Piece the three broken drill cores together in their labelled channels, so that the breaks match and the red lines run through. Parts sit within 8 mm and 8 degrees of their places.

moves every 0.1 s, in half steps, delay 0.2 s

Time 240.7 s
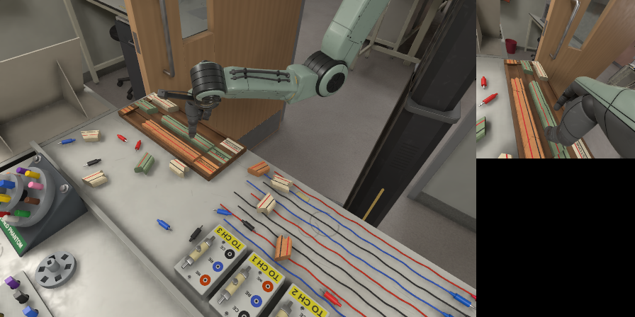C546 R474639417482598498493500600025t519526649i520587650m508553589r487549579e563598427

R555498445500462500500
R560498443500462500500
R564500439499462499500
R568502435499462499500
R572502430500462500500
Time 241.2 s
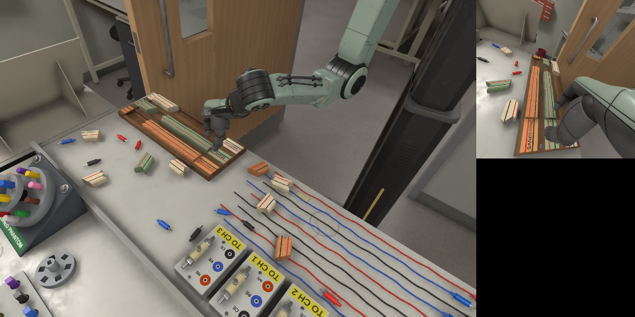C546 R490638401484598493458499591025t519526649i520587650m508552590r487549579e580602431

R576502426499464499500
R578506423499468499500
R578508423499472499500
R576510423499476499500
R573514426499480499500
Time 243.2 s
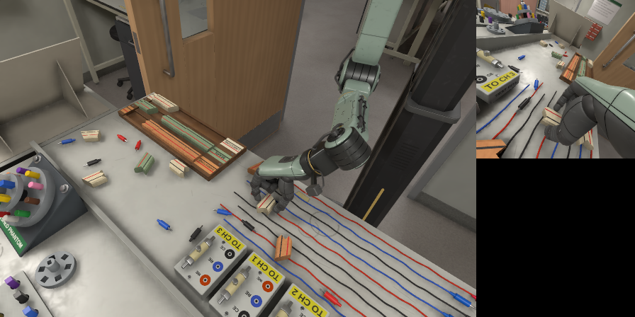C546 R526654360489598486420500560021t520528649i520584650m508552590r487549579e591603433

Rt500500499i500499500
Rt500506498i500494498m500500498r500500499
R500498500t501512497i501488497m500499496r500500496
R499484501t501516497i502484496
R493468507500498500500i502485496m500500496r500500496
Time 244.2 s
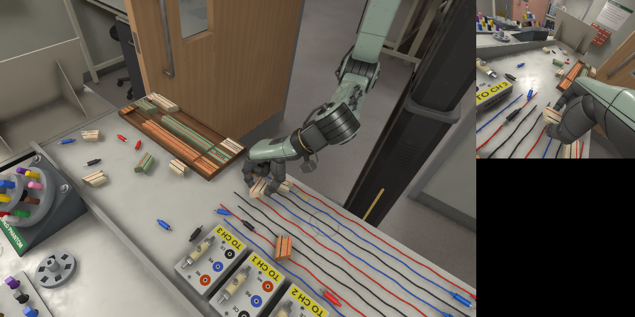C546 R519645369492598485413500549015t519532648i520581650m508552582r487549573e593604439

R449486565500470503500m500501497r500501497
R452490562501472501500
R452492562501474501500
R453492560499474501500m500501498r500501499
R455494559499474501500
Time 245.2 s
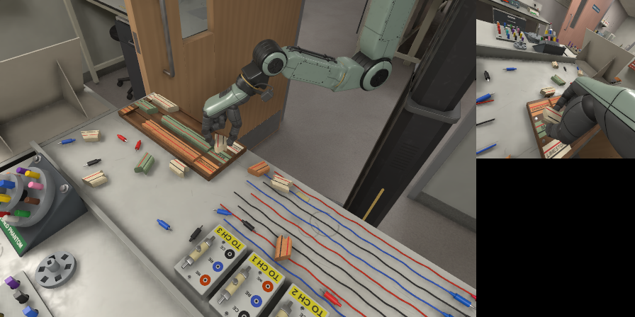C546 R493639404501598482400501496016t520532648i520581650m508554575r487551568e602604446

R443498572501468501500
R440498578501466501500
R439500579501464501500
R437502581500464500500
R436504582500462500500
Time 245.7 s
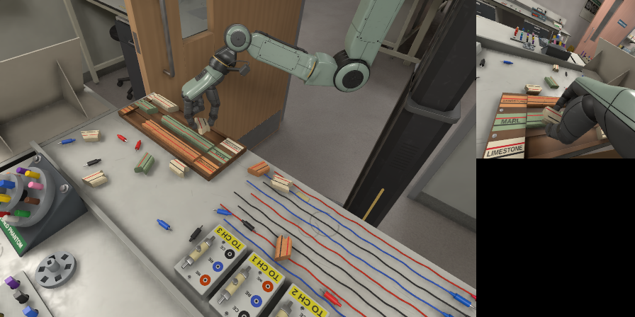C546 R478638424506598483406500465016t520532648i520581650m508554575r487551568e587604443

R437506581501462501500
R440508578503466500500
R444510571503468500500
R452512562501472501500
R461516549501478501500
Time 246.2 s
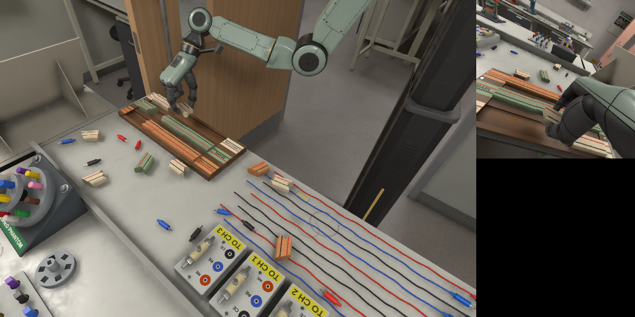C546 R461641446512598486424500435016t520532648i520581650m508554575r487551568e559597453

R477516531501486501500
R491510513
R497506503
R500500500500500500500
hold
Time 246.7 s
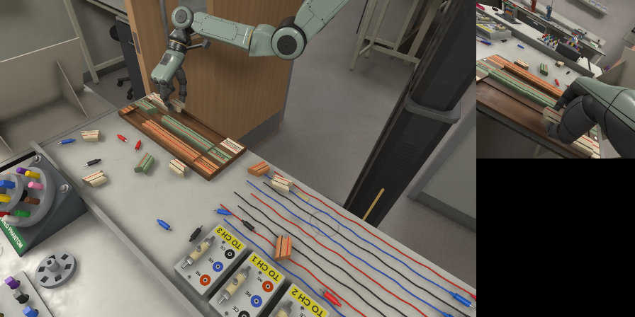C546 R453644456513598488434500425016t520532648i520581650m508554575r487551568e544589461

hold
R501510501501500501500
R504518501504502501500
R503522500
R500522500
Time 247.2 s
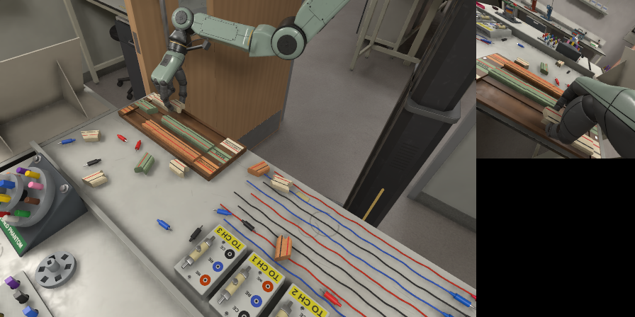C546 R454646456513599489434500425016t520532648i520581650m508554575r487551568e544589461

R499518501
R497512503
R496506504
R496502504t501512497i502488497
R497502503t500504499i500496499
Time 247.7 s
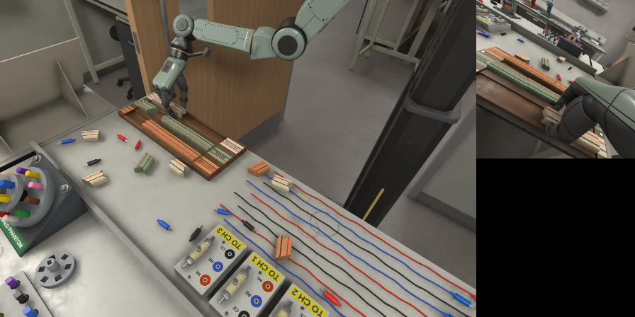C546 R453651456512599490434501425016t520532648i520581650m508554575r487551568e544589460

R497502503t500499500i500501500
hold
Rt500499500
Rt500499500i500501500
Rt500497500i500502500
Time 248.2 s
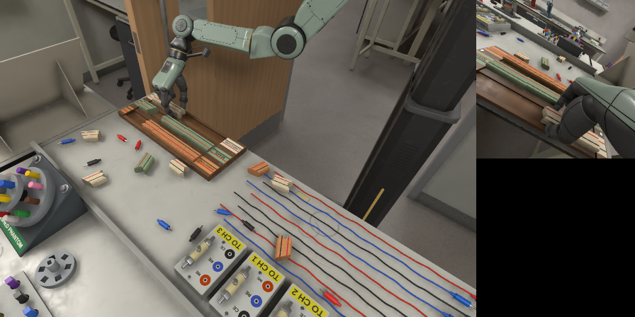C546 R453651457512599490434501425019t520530648i520583650m508554575r487551568e543588461

Ri499502500
R500498500i499502500
R500486500
R500472494m500499505r500498504
R496464478501510501500m500498508r500497507
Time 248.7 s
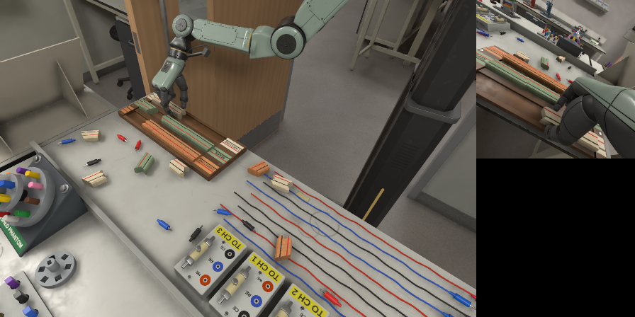C546 R453651457512599490434501425023t520527648i520585650m508554575r487551568e543588461

R492462458502522504500t500498500i500502500m500498509r500497508
R490468442502530504500m500500507r500499507
R488480435503534503500m500500503r500500505
R487490434503534503500m500500503
R488494435503534503500m500500503
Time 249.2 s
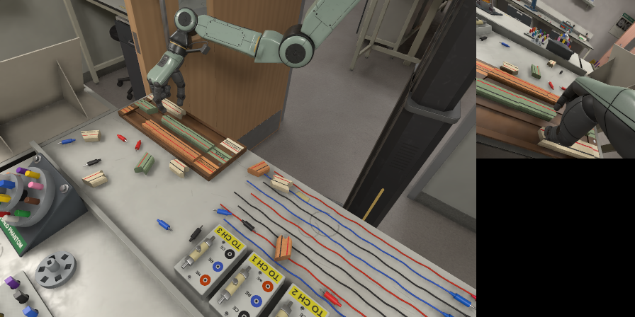C546 R451642447508599490421500438025t520526648i520587650m508552586r487548577e549592456

R487494437503534503500
R486494436504534504500
R487496434506534503500
R487498434504534501500
R487500434504534501500
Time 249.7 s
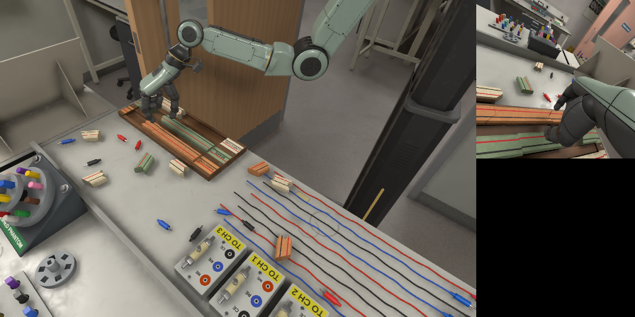C546 R447640429503600492405500467025t520525648i520587650m508552589r487548579e556596446

R487502437504534501500
R486504436504534501500
R487504434504534501500
R487504434504532501500
R487508440506530500500
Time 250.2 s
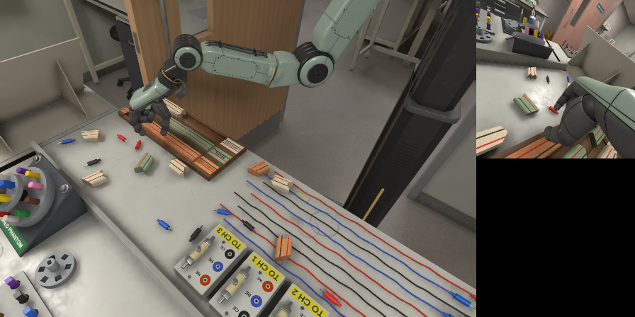C546 R443641411501600496400501500025t520525648i520587650m508552589r487548579e556596436

R489512450506526500500
R492512461503522500500
R496510478501512501500
R497508492500504500500
R500504497500502500500
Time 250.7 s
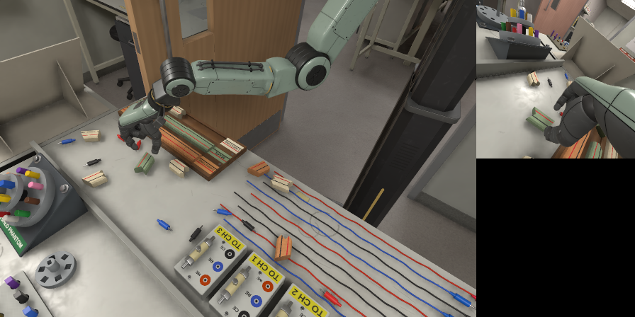C546 R440643397500600500403500524025t520525648i520587650m508552589r487548579e550592426

hold
hold
hold
R499516499
R497534494
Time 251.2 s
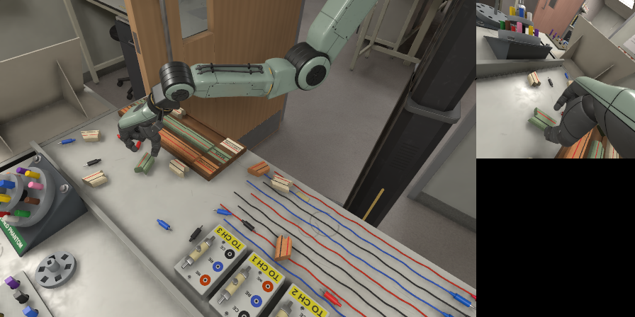C546 R440644397500600500403500526025t520525648i520587650m508552589r487548579e550592425

R498540493
R498536493t500501500i500498500
R500528494t500504500i500495500
R500516497
R500506500t500504500i501495500
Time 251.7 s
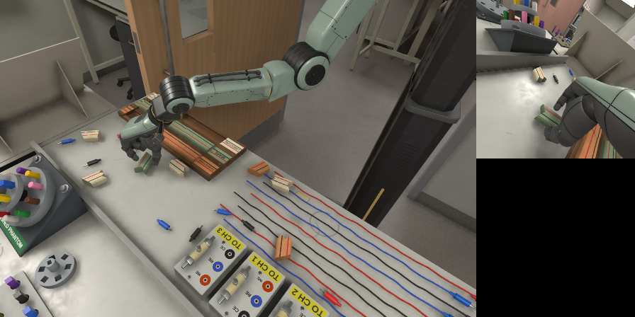C546 R439653395500600501403500526024t520526648i520587650m508552589r487548579e549591424

Rt500503500i501495500
Rt500503500i501495500
R500500500t500502500i500497499
R500498500t501508498i501492497m500501498r500501498
R500484503500498500500t501515496i502486496m500500496r500500496
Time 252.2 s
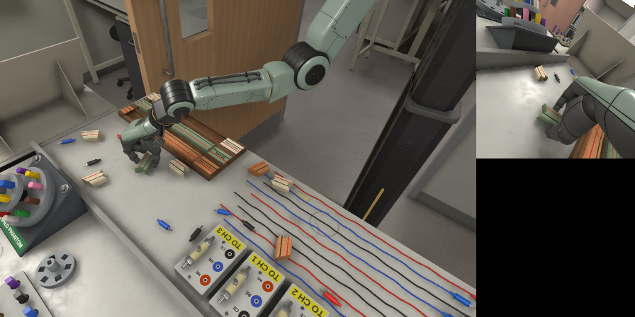C546 R439654395500600500403500526018t520530649i521581650m508552589r487548579e549591424

R499470507500496500500t501516496i502485496
R500460527500484500500m500500496r500500497
R501456550500472500500m500500496r500500497
R500462565499464499500m500500496r500500497
R499474569499462499500m500500496r500501497
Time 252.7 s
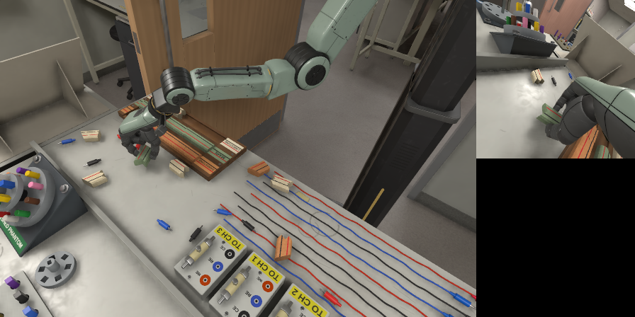C546 R439648399500600501401500517016t520531648i521580649m508552584r487549575e550592426

R498484568500462500500m500500496r500501497
R497488565500462500500
R499490567500462500500m500501497r500501497
R499492567500462500500
R499496567500462500500
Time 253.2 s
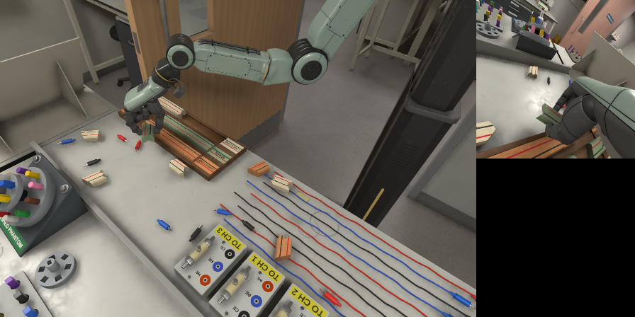C546 R439642418500600500402500481016t520531648i521580649m508552578r487550570e552595437

R499498567500462500500m500501499r500502499
R499500567500462500500
R499500567500462500500
R500504565500462500500
R499506564501464499500
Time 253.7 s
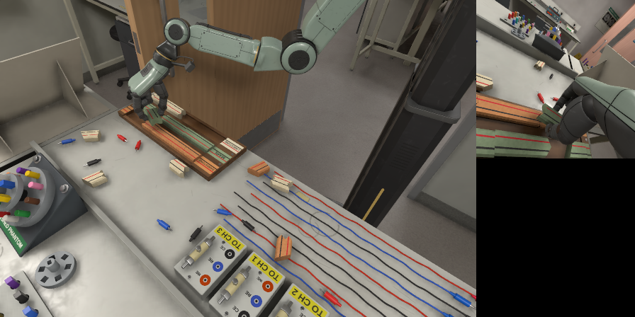C546 R438641436500600500415500447017t520531648i520580649m508554576r487552568e548592447

R500510554501470499500
R499512540500478500500
R500512524500488500500
R499506510501494499500
R500504503
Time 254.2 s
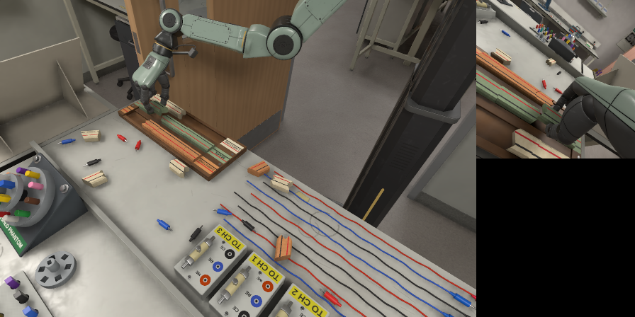C546 R438644450499600500433499426017t520531648i520580649m508554576r487552568e539586456

hold
hold
hold
R501504499
R501508499500502500500
R499510499
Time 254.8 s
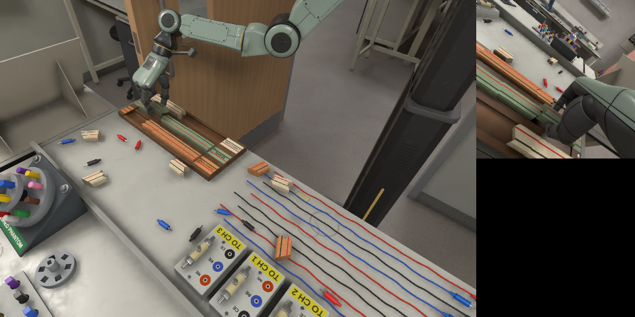C546 R438645451500600500434500425017t520531648i520580649m508554576r487552568e538585457

R493512499
R496516499
R500518500
R503516500
R501512501
